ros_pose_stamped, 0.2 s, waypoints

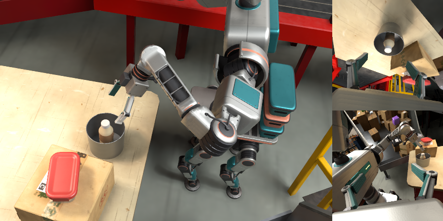R 389 -55 1213, -40 88 -25, 92 39 -11, 144. L 515 484 1036, 45 20 -87, -41 91 0, 125. Camera 270 1366 2142, 4 -63 -77, -98 -16 8
right_pose: {position: {x: 0.3893, y: -0.0552, z: 1.2131}, orientation: {x: -0.464, y: -0.638, z: -0.302, w: 0.535}}
right_gripper: {position: 0.1439}
left_pose: {position: {x: 0.5146, y: 0.4838, z: 1.0355}, orientation: {x: -0.201, y: 0.945, z: 0.051, w: 0.251}}
left_gripper: {position: 0.1249}

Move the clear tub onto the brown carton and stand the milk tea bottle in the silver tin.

right_pose: {position: {x: 0.3893, y: -0.0552, z: 1.2131}, orientation: {x: -0.465, y: -0.638, z: -0.302, w: 0.534}}
left_pose: {position: {x: 0.5138, y: 0.4832, z: 1.0575}, orientation: {x: -0.202, y: 0.946, z: 0.053, w: 0.248}}
